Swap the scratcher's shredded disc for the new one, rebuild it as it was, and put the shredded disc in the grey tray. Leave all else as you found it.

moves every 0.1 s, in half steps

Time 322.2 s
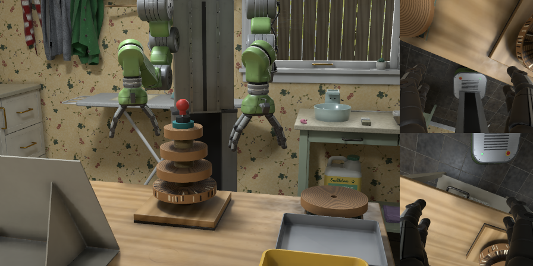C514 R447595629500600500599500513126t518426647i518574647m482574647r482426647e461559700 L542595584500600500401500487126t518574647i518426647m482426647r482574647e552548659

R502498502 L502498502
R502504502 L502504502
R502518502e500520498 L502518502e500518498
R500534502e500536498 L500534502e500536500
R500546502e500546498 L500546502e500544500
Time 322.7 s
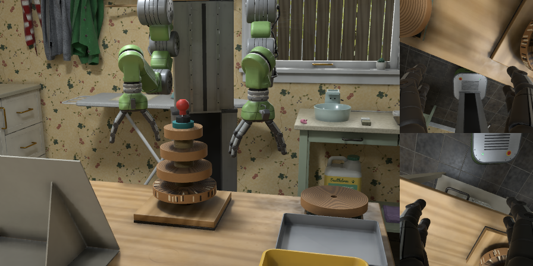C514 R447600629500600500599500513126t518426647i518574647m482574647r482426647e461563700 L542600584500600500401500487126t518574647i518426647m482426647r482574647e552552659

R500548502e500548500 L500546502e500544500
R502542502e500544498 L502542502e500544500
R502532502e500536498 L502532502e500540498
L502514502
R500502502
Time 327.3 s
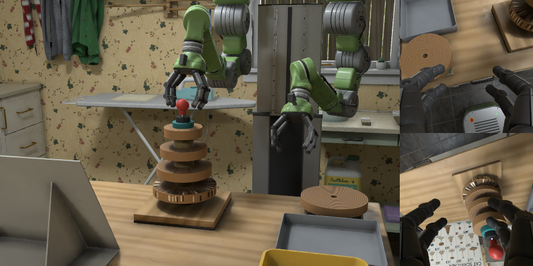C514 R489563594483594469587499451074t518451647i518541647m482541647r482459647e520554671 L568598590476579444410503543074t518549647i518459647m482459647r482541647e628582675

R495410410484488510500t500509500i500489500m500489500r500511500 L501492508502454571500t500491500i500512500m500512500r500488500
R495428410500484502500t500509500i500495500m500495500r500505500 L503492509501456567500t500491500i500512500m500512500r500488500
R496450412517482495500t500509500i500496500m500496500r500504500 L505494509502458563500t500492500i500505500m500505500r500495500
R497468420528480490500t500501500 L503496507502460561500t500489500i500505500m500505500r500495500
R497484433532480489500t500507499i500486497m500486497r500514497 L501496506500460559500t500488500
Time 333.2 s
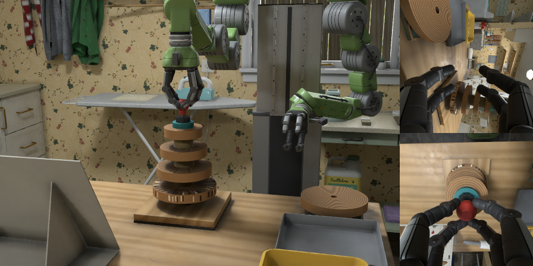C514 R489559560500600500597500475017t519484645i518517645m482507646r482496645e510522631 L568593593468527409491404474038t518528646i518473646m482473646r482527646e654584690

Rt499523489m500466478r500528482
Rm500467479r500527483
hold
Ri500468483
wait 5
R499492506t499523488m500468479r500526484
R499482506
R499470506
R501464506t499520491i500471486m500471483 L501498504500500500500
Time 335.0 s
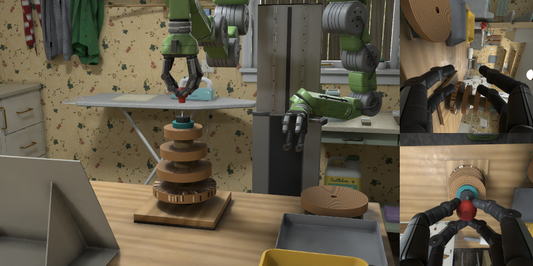C514 R489551561500600500597500475017t519485645i518517646m482507647r482496645e510515631 L568593593468527409491404474038t518528646i518473646m482473646r482527646e654584690

hold
Rm501477488r500521488
hold
R497498504500502500500t499515493i501478490m501479489r500519489
R482498511500504500500t499512495i501481493m501483492r500517491
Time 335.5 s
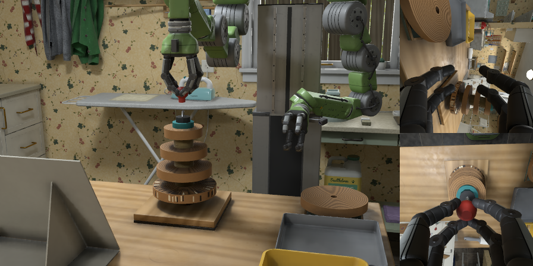C514 R488551561500600500597500474017t519484645i518517646m482507647r482496645e510514631 L568593593468527409491404474038t518528646i518473646m482473646r482527646e654584690

R464498524500508500500t499511496i501484494m501485493r500515493
R436496542500514500500t499510496i501485494m501487494r500513493
R412498556500518500500t499509497i501486495m501488495r500512494
R400514563500520500500i501487495m501489495
R403536561502520500500i501488495m501489495r501511494
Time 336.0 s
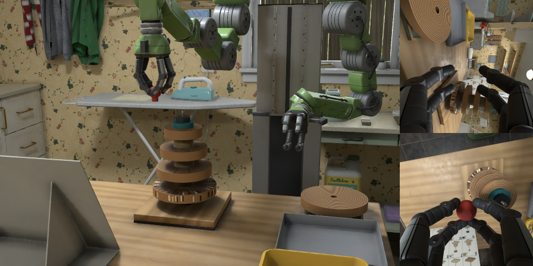C514 R467553574500600500592500460018t519484646i518518646m482507647r482495645e501516638 L568593593468527409491404474038t518528646i518473646m482473646r482527646e654584690

R423570550502518500500t499509497i501488496m501490496
R445598536500514500500t499508497i501489496m501490496e478568525
R466616523500510500500t499509496i501488495m501490495
R477620516500508502500i501488495m501490495r501511494
R481624515500508502500t499510496i501486495m501488495r501513493
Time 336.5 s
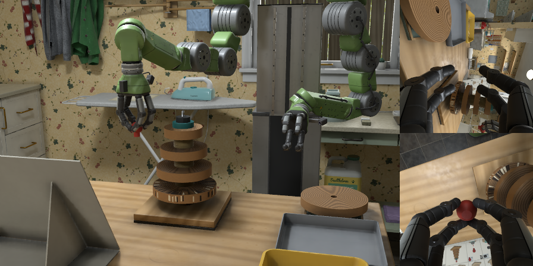C514 R454582581501600500587500450018t519484646i518518646m482508647r482496645e495536644 L568593593468527409491404474038t518528646i518473646m482473646r482527646e654584690

R481622515500508502500i501484494m501487494r501514492
R481622515500506502500t499511496i501484494m501486494r501515492
R482618513498506500500i501484494m502486494r501515492
R484604512498506500500i502484494m502486494r501515492
R489584508498506502500i502484494m502486494r501515492
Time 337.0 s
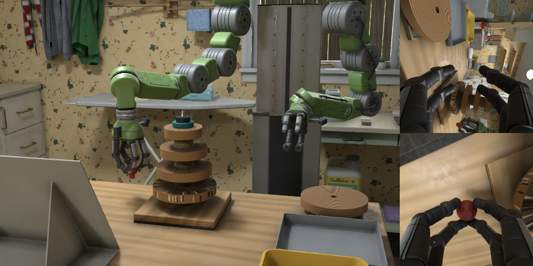C514 R448614585501600501583499444018t519484646i518518646m482508647r482496645e493554647 L568593593468527409491404474038t518528646i518473646m482473646r482527646e654584690

R493562505i502484494m502486494r501515492
R497544504i502484494m502486494r501515492
R500532502i502484494m502486494r501515492
R502528502t498509496i502487495m501488495r501513493
R502524502t499507497i502489496m501490496r501510495
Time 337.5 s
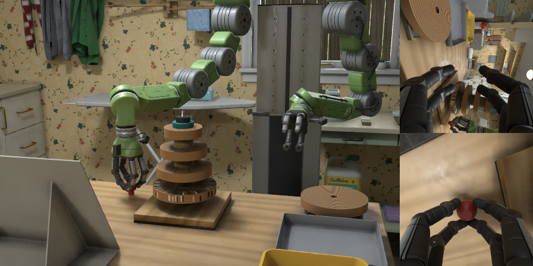C514 R447625586501600500583500444018t519484646i518518646m482508647r482496645e493558647 L568593593468527409491404474038t518528646i518473646m482473646r482527646e654584690

R502520502i502489496m501490496r501510495
R502512500i502489496m501490496r501510495
R502502500i502489496m501490496r501510494
Ri502489496m501490496r501511494
Ri502489496m501490496r501511494
Ri502489496m501490496r501511495
Ri502489496m501490496r501511495
Rt499504498i501494498m501495498r501505497
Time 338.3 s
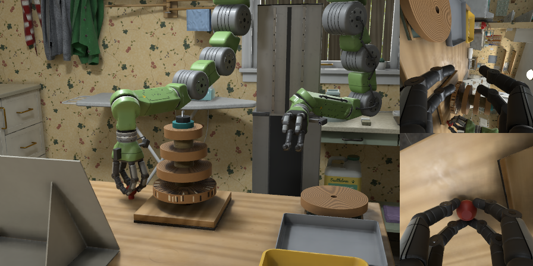C514 R447628585500600500583500444018t519484646i518518646m482508647r482496645e493559647 L568593593468527409491404474038t518528646i518473646m482473646r482527646e654584690

Rt500501500i500499500m500499500r500500499
Rt500499500i500501500m500501500r500499500
Rt500499500i500502500m500502500r500499500
Rt500498500i500502500m500503500r500498500
Rt500497500i500503500m500504500r500497500
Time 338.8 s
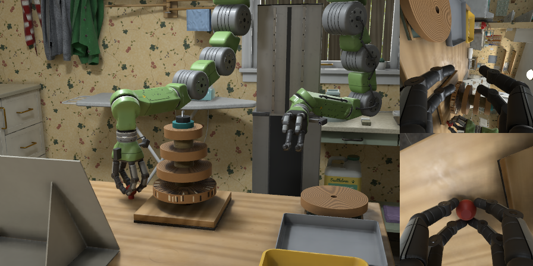C514 R447628585500600500583500444023t519481646i518520646m482509647r482494645e493559647 L568593593468527409491404474038t518528646i518473646m482473646r482527646e654584690

Rt499491500i500509500m500514500r500484501
Rt499487500i500510501m500518500r500474502
Rt499488499i500507500r500473501
Rt499492499i500502500m500508499r500478500
R502488502t499500500i500498500r500493500
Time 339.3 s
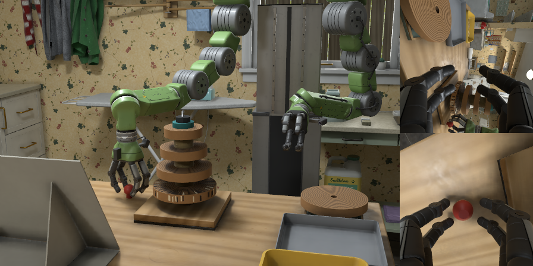C514 R447628585500600500583500444048t519465646i518530646m482527647r482467646e493559647 L568593593468527409491404474038t518528646i518473646m482473646r482527646e654584690

R502470502t500505501i500498500r500504501
R502452502500504500500t500507501r500508501
R502440502500508500500
R502424500500522500500
R502404500502544500500
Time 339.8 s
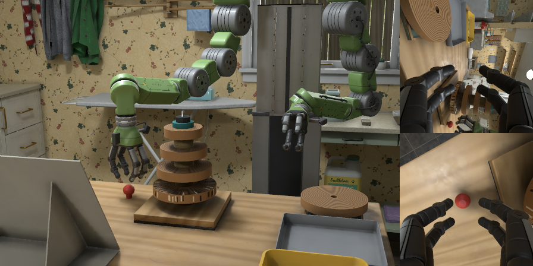C514 R447614586500600500577500437040t518472647i518528646m482528646r482472647e493556648 L568593593468527409491404474038t518528646i518473646m482473646r482527646e654584690

R502386500502558500500
R502378500500566500500
R502374500500570498500
R502370502500572498500e488418484 Le498498500
R506372499502574498500e494398487 Le498500500
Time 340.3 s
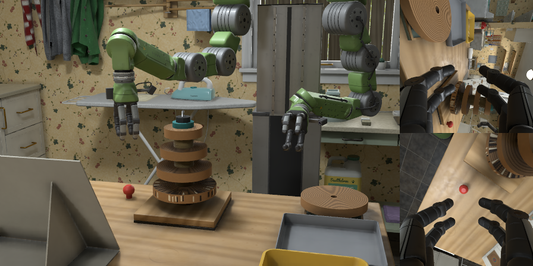C514 R447582585500600499526499404040t518472647i518528646m482528646r482472647e492542645 L568593593468527409491404474038t518528646i518473646m482473646r482527646e654584690

R515374492502578498500e500390486 Le500502500
R535392482502578500500e513404484 L502500502e496502499
R560418467500576500500e524432480 Le498500500
R578448458500570500500
R587474454500560500500
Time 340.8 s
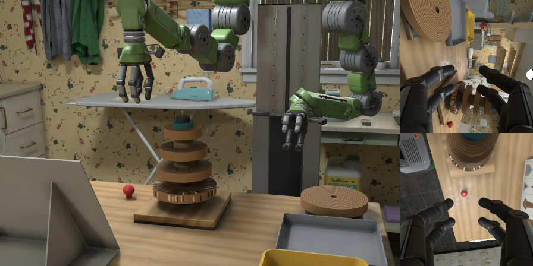C514 R459556578500600500456500410040t518472647i518528646m482528646r482472647e496521641 L568593593468527409491404474038t518528646i518473646m482473646r482527646e654584690

R589492450500552498500e539492470 Le498502500
R592498448500550498500e541488470
R587500454500548500500e539496470
R578500458498542500500e533504473
R562500468498532500500e527508474 Le498498500
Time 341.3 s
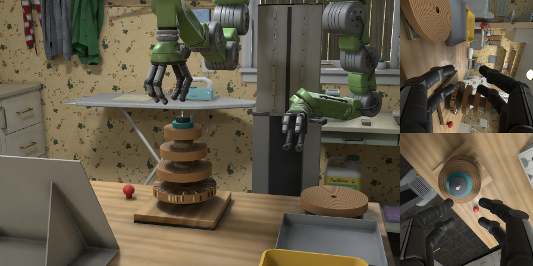C514 R483556565500600501420500439040t518472647i518528646m482528646r482472647e507520633 L568593593468527409491404474038t518528646i518473646m482473646r482527646e654585690

R542498479498524500500
R524500488498514500500
R509500497
hold
hold
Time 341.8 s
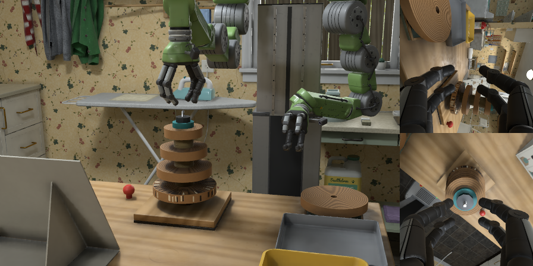C514 R489556561500600500414500449040t518472647i518528646m482528646r482472647e510521630 L568593593468527409491404474038t518528646i518473646m482473646r482527646e654584690

R501498504500500500500
R502498502
hold
hold
R501514504
